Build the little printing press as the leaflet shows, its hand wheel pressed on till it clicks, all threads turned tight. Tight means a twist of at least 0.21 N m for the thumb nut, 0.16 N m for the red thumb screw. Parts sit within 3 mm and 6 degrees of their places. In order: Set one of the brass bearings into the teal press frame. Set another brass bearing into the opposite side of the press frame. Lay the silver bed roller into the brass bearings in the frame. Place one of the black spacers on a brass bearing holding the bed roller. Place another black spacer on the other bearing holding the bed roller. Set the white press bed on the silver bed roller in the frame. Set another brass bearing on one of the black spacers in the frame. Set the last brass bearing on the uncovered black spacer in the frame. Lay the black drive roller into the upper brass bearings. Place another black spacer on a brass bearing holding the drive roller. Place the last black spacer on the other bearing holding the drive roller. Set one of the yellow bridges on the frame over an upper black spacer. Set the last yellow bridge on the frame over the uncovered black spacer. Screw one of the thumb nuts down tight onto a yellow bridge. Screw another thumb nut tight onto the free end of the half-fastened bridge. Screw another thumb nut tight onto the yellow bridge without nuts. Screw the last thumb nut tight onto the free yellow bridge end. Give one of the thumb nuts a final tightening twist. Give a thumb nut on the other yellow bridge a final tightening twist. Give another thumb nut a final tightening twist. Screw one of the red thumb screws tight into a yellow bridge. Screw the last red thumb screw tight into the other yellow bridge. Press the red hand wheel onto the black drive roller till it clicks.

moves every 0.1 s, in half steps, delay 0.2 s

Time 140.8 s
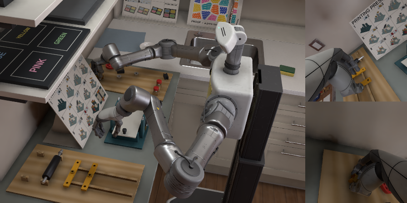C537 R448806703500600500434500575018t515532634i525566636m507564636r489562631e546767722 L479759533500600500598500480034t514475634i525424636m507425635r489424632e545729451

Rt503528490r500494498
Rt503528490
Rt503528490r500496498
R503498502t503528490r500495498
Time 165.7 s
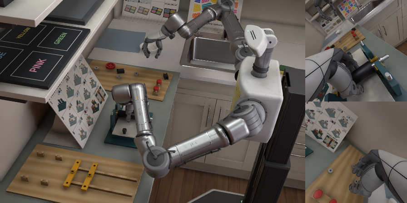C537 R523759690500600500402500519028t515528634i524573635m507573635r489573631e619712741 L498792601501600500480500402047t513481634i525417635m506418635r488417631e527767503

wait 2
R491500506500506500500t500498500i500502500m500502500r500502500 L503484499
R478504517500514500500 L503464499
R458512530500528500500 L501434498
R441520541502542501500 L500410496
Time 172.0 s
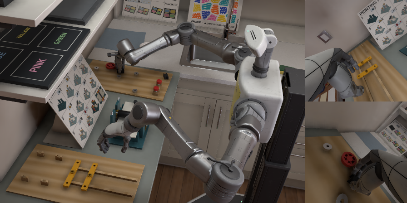C537 R477804722500600500479500598016t516534634i525567635m506566635r489564631e570739719 L487759512500600500598501481047t513481634i525418635m506417635r488417631e576727446

R504412453500492500500t502527490
R502422421500484500500t502527490
R502440400499476497500t502527490
R501454390499470497500t502527490e482476479
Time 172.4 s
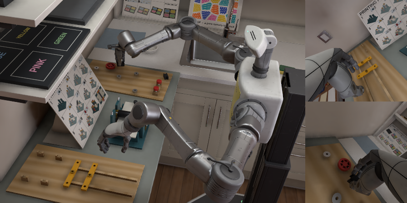C537 R477788717499600500476499597016t516534634i525567635m506566635r489564631e570731719 L487759512500600500598501481047t513481634i525418635m506417635r488417631e576728447

R503466386498468499500t502527490e481480478
R504470384498466499500t502527490e478482475
R504476384498464499500t502527490e474486470
R502476383498462499500t502527490
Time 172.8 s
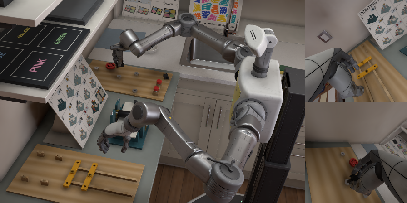C537 R477777694500600501457499590016t516534634i525567635m506566635r489564631e567725716 L487759512500600500598500481047t513481634i525418635m506417635r488417631e576727446

R504478384498462499500t502527490
R504480384500462500500t502527490
R504484384500462500500t502526490e471492460
R504484384497462501500t502526490e468490454
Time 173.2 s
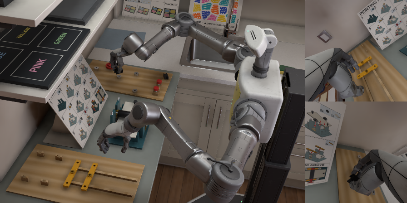C537 R478772669500600501434500575016t516534634i525567635m506566635r489564631e562722710 L487759512500600500598500481047t513481634i525418635m506417635r488417631e576727447

R504486384497464501500t501526490e467496451
R506488386498464499500t501526490e468498449
R504490384498464499500t501526490e467500444
R504492384497464501500t501526490e468502442
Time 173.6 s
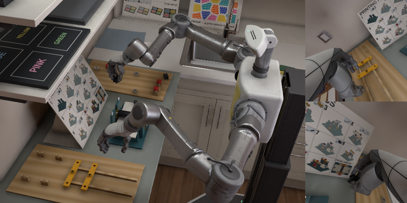C537 R478769644500600501416499554016t516534634i525567635m506566635r489564631e556720701 L487759512500600500598500481047t513481634i525418635m506417635r488417631e576727447

R504498384497466501500t501526490e468504438
R504506392499472502500t501526490e469510436
R504520411499480502500t501526490e474518444
R504530434497486501500t501526490e479522454
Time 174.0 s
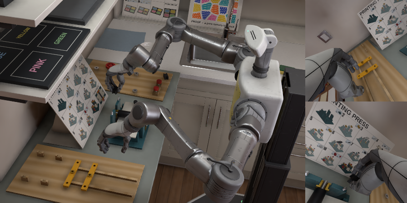C537 R479768618500600501405500530016t516534634i525567635m506566635r489564631e549720688 L487759512500600500598500481047t513481634i525418635m506417635r488417631e576727447

R503530464t501526490
R503524488499498502500t501526490
R503514499t501526490
Rt501526490
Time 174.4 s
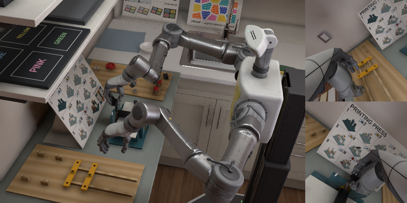C537 R479774603500600501402500520016t516534634i525567635m506565635r489564631e545723679 L487759512500600500598500481047t513481634i525418635m506417635r488417631e576727447

Rt501526490
Rt501526490
Rt501526490
Rt501526490
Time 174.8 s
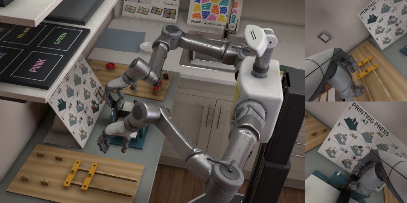C537 R479776602500600500402500519016t516534634i525567635m506565635r489564631e545725678 L487759512499600500598501481047t513481634i525418635m506417635r488417631e576727447

R504498505t501526490
R504496505t500526490
Rt500526490
Rt500526490
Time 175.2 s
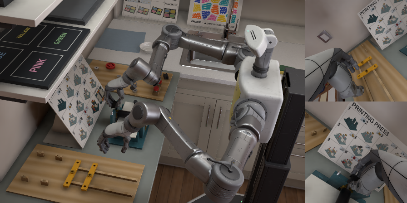C537 R479776603500600500402500519016t516534634i525567635m506565635r489564631e545725679 L487759512500600500598501481047t513481634i525418635m506417635r488417631e576727447

R503498502t500526490
Rt500526490r500494498
R503500502500498500500t500526490
R505500503500494500500t500526490
R508504503500490500500t500526490
R508508503502490501500t500526490
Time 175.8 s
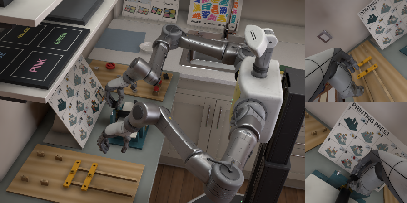C537 R479776603500600501402500518016t516534634i525567635m506565635r488564631e545725679 L487759512500600500598501481047t513481634i525418635m506417635r488417631e576727447

R506512501502492501500t500526490
R503512502t500526490
R503508502t500526490
R503506502t500526490
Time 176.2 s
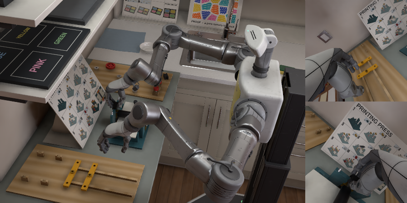C537 R480778603499600502401499512016t516534634i525567635m506565635r488564631e546726681 L487759512499600500598501481047t513481634i525418635m506417635r488417631e576727447

Rt500526490
Rt500526490
Rt500526490
Rt500526490
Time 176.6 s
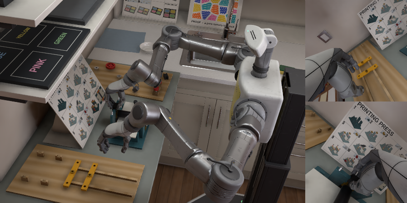C537 R480779603499600502401499512016t516534634i525567635m506565635r488564631e546727681 L487759512500600500598501481047t513481634i525418635m506417635r488417631e576727447

Rt499526490
Rt499526490
R504498500t499526490
Rt499526490
R506498499t499526490
Rt499526490
Rt499526490r501494497
Rt499526490
R504498500t499526490
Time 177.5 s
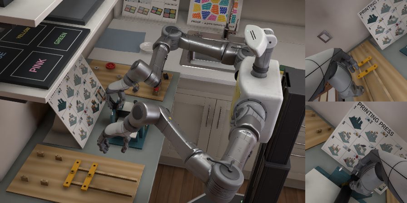C537 R480779603499600502401499512016t516534634i525567635m506566635r488564631e546727681 L487759512500600500598500481047t513481634i525418635m506417635r488417631e576727447

R504504500t499526490r500495498
R504512500t499526490
R504518500t499526490
R504520500t499526490
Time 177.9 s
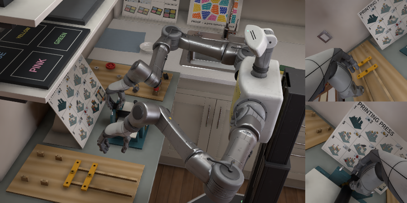C537 R480780603499600502401499512016t516534634i525567635m506566635r489564631e546727681 L487759512500600500598501481047t513481634i525418635m506417635r488417631e576727447

R504516500t499526490
R504510500t499520493i499490496m500493497r500496498
Rt499507498i500496499m500498499r500499500
Rt500499500i500501500m499500500r500501500
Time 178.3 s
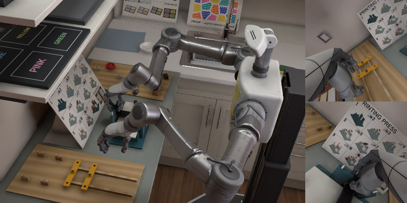C537 R480783603499600501401499512016t516534634i525567635m506566635r489564631e545730681 L487759512500600500598501481047t513481634i525418635m506417635r488417631e576727447

Rm500501500
Rt500499500
Rt500499500i500501500r500501500
Rt499496500i500502500m500502500r500503500
Rt499494500i500504499m500504499r500505500
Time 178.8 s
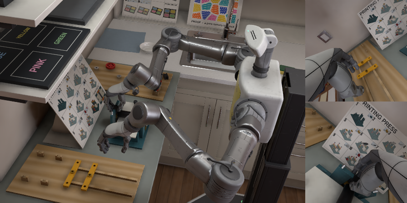C537 R480784603499600501401499512019t516533634i525569635m506568636r489566631e545730681 L487759512499600500598501481047t513481634i525418635m506417635r488417631e576727447

Rt499494500m500504499r500503500
Rt499494501i500501500m500502500
Rt499495501i500499501
hold
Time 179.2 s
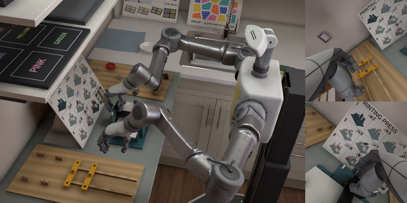C537 R480784603499600501401499512026t515530633i525573634m506572635r489571631e545730681 L487759512500600500598501481047t513481634i525418635m506417635r488417631e576727447

Rt499496501i500499500
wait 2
R505488503
R504468505t499494500i500502500m500503500r500504500e501478498
R507436511t500498500i500503500e506460506
